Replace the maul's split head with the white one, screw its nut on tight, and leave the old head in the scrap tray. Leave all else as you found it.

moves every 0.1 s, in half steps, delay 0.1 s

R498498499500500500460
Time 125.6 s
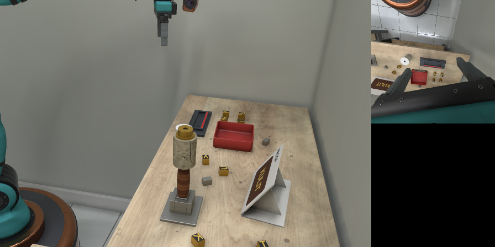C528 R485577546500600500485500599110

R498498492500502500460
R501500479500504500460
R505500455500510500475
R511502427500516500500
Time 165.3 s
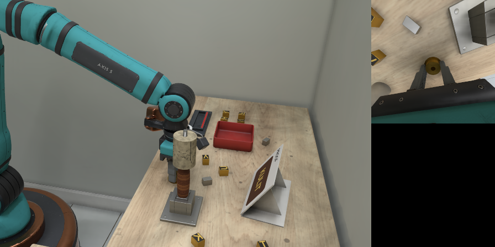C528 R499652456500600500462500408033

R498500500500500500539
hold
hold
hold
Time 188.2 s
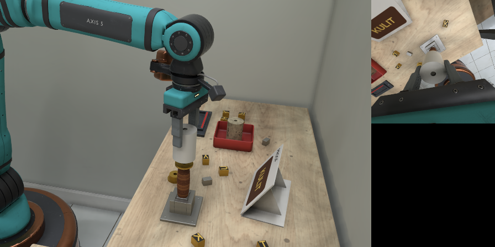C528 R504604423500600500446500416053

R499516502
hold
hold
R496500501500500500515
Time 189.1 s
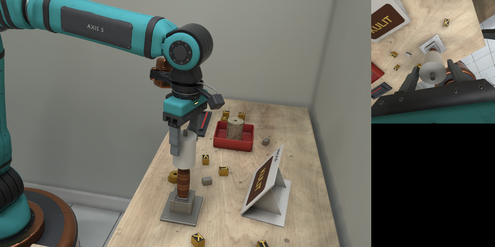C528 R504607423500600500446500416068

R499472502
R499448502
R497430505
R495424514500498500500
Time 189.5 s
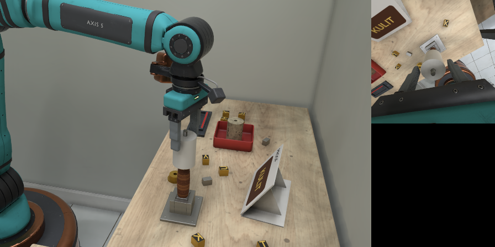C528 R504603424500600500446500416068

R493432529500496500500
R489450556500492500500
R486466582500488500500
R484486599500484500500
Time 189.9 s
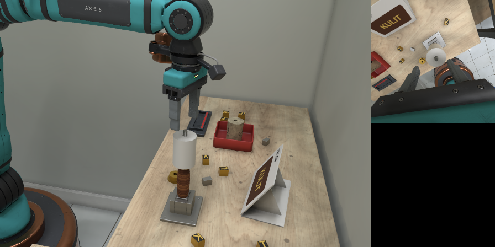C528 R503593429500600500448500415068

R482506601500484500500
R482534593500484500500
R486560582502486500500
R486586567502488500500
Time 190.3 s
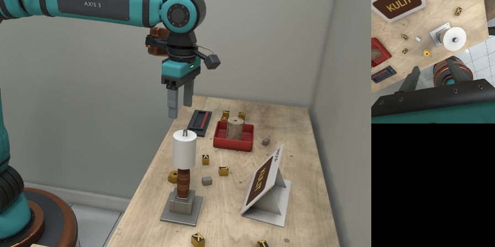C528 R501595444500600499456499410068

R489606554502490500500
R490620542
R492628533500496500500
R493630522500496500500
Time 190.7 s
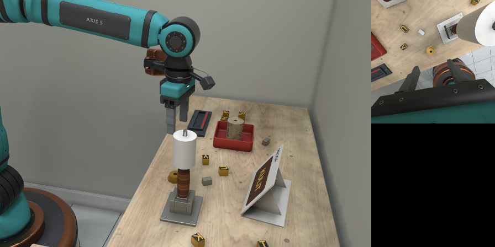C528 R499612453500600500460500408068

R496630516
R497624511
R496612507
R497588505
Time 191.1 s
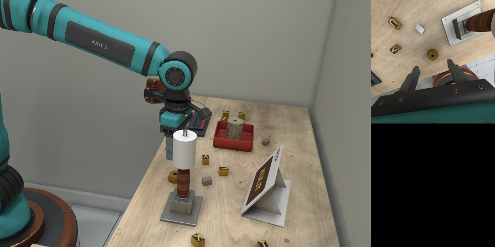C528 R499633455499600500462500408068

R497560503
R498532500
hold
R498502500
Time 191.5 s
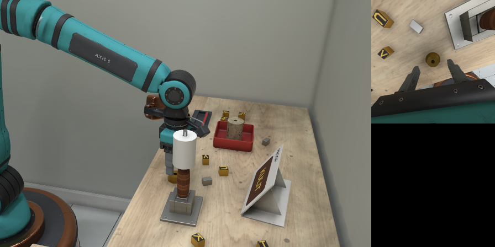C528 R499644456499600500462500408068

hold
hold
R499504502500500498483
R499512502
R499528502
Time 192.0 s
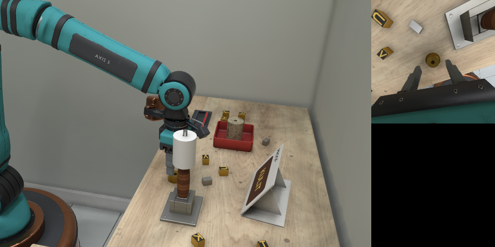C528 R499644456500600500462500408051

R499540502
R498540500
R498532500
hold
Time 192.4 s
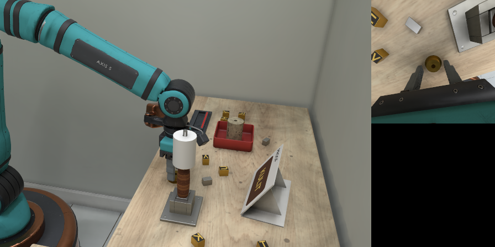C528 R499650456500600500462500408051

R498508500
hold
hold
hold
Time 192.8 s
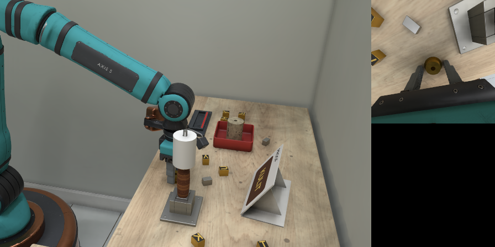C528 R499652456500600500462500408051

hold
R499496502500500500460
R499496502500500500460
R499496502500500500460
R498498500500500500467
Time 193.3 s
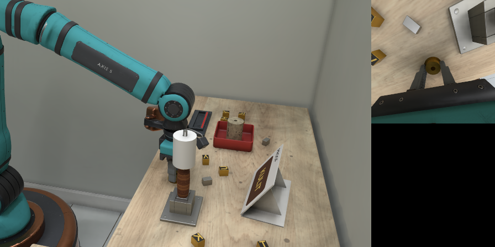C528 R499652456500600500462500408033

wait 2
R498492500
R498484500
R498468500
R498452500
R498446500
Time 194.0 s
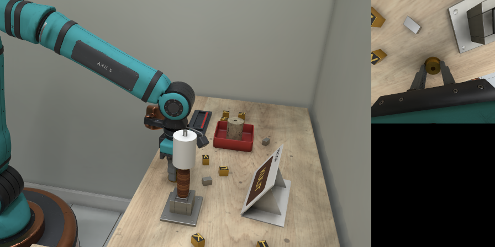C528 R499651456500600500462500408033

R499450502
R499464502
R499478502
R498488500
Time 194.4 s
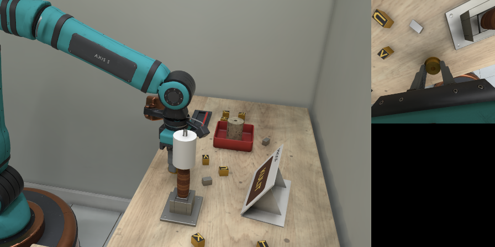C528 R499643456500600500462500408033

hold
hold
hold
R498486500
R498470500
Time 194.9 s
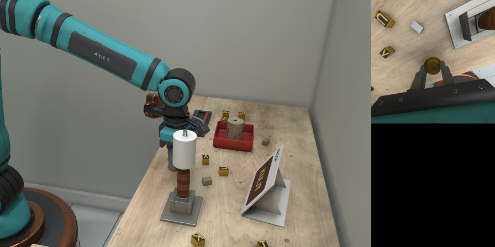C528 R499642456500600500462500408033

R498440500
R498414499
R499388496
R500374492500502500500
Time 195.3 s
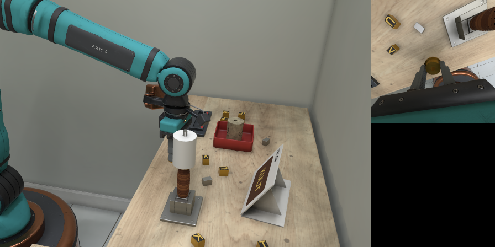C528 R499633456500600500462500408033

R502366485
R502364477500504500500
R504366466500506500500
R505372455500508500500
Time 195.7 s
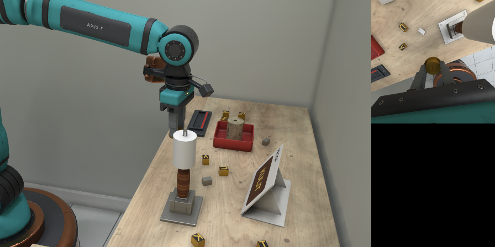C528 R499612453500600500461500408033

R508388440500512500500
R508408426500514500500
R512430408498516500500
R513450396498516500500
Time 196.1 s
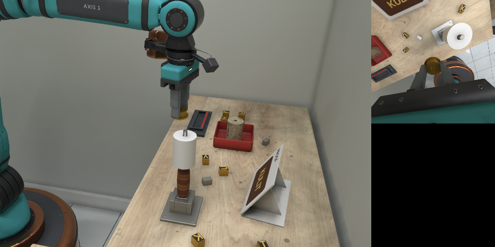C528 R501594443500600501455501411033

R513470398498516500500
R511488411500514500500
R507504438500510500500
R503512462
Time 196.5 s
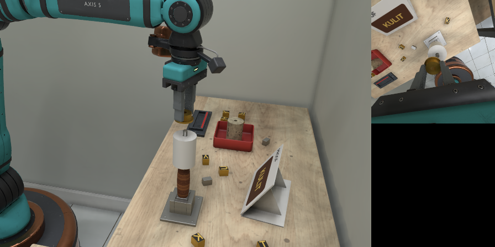C528 R503590427500600501447501415033

R500512484
R499506494498502499500
hold
hold
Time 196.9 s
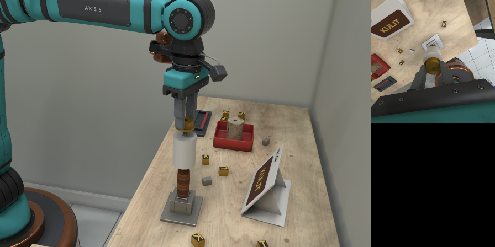C528 R504592424500600500446500416033

R499496502500500500500
hold
R499498502
R498504500
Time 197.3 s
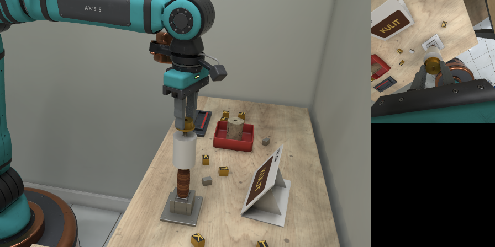C528 R504592424500600500446500416033

R498508500
R498512500
R499514502
R497516503
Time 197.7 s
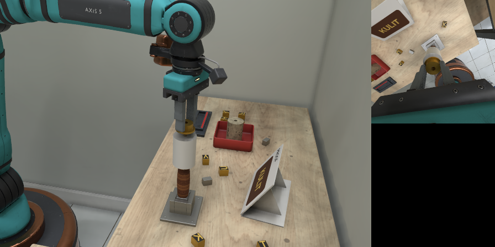C528 R504594423500600500446500416033

R497512503500510500500
R497506503500528500500
R498500500500560500500
R498500500500596500500
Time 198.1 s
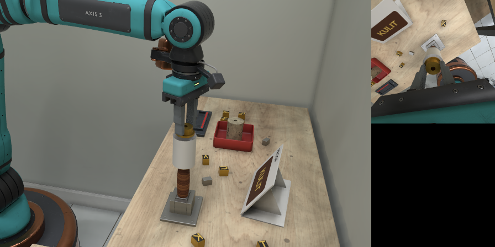C528 R504596424500600500439500421033

R498500500500624500500
R499500502500640500500
R499500502500646500500
R499500502500648500500
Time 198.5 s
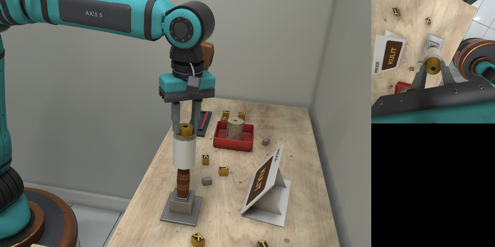C528 R504596424500600500403500476033

R496500501500648500500
R496500501500648500500
R496500501498648500500
R499500502498648500500
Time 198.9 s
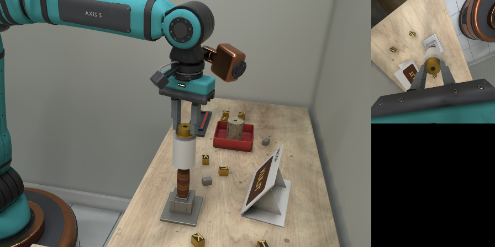C528 R504596423500600501417500555033

R499500502498648500500
R497500503500648500500
R496500501500648500500
R496500501500648500500
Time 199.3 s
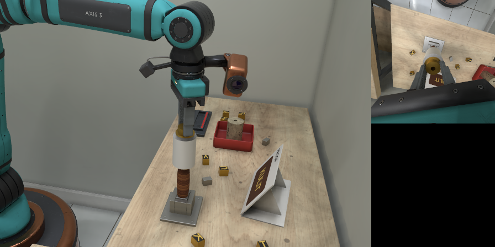C528 R504596424500600500485500599033

R499500502500648500500
R499500502500648500500
R499500502500648500500
R499500502500650500500
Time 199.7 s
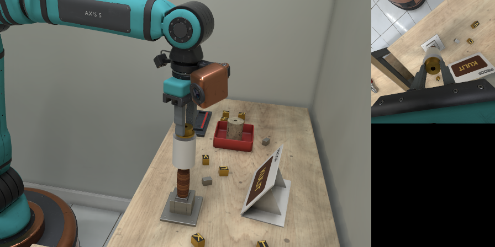C528 R504596424500600500563500578033

R499500502500650500500
R499500502500648500500
R499500502500648500500
R499500502500648500500
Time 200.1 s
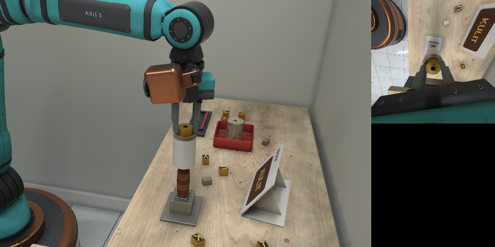C528 R504596424500600500600500506033

R498500500500648500500
R498500500500648500500
R498500500500648500500
R498500500500648500500
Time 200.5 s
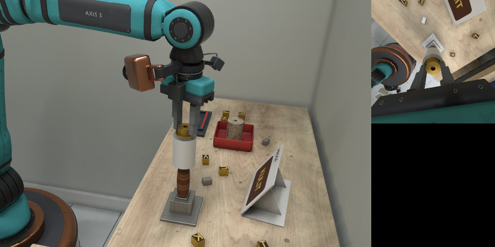C528 R504597424500600500572500430033

R499500502500642500500
R499500502500632500500
R499500502500602500500
R498500500500564500500
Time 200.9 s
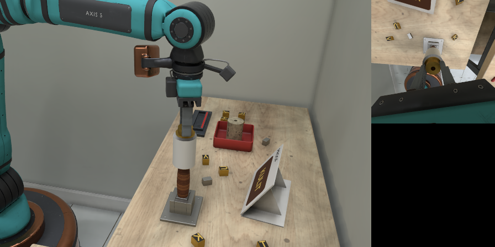C528 R504597424500600500502500400033

hold
hold
hold
hold
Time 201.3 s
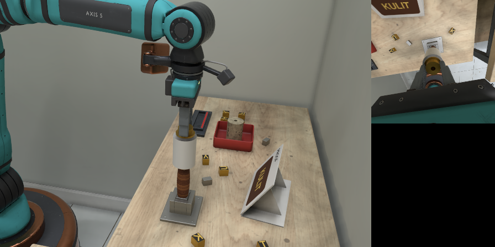C528 R504597424500600500482500402033

R497500503500482500514
R497500503500458500509
R497500503500420500500
R496496501500388498500
R498496500500364500500
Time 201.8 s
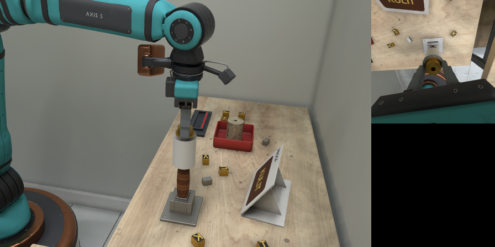C528 R504597424500600500501500400042

R498496500500356500500
R499498502500352500500
R499498502500352500500
R497496503500352498500
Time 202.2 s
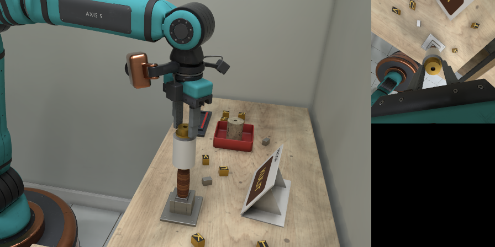C528 R504597424500600501571501429042

R498496500500352498500
R498496500500352498500
R498496500498352499500
R499498502498354499500
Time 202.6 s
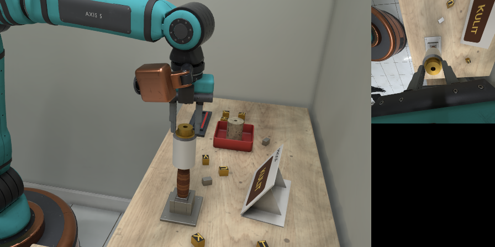C528 R504597424500600501600500505042

R497496503500354498500
R497496503500352500500
R496496501500352500500
R498498500500352500500
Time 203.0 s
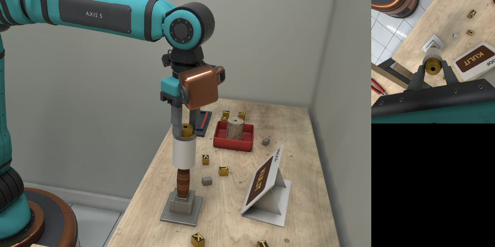C528 R504597424500600500564500577042

R498498500500352498500
R499498502501352498500
R497496503502352500500
R497496503500354500500
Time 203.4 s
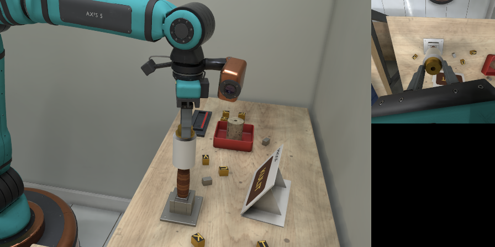C528 R504597424500600500485500599042

R498496500500354500500
R498496500500354500500
R498496500502352500500
R498498500502352500500
